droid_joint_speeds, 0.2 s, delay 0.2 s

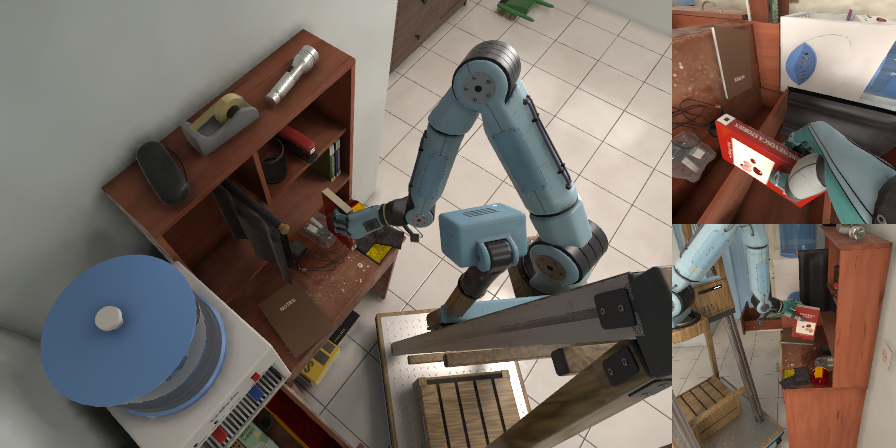R joints -38 42 22 142 -17 -59 -89, 444 411 279, 67 52 -53, -64 77 -6, 15, tips 17 32 124, 21 63 125, 4 62 125, -12 60 122, -27 58 109. Torso joints 684. Camera -136 462 1357, 46 -2 -89, -8 -100 -2

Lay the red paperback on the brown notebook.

[0.06, 0.52, 0.15, -0.12, -0.10, -0.49, 0.31, 0.99, -0.008, -0.001, -0.005, 0.000, 0.000, 0.000, 0.000, 0.000, 0.000, 0.000, 0.000, 0.000, 0.005, 0.002, 0.000, 0.000]
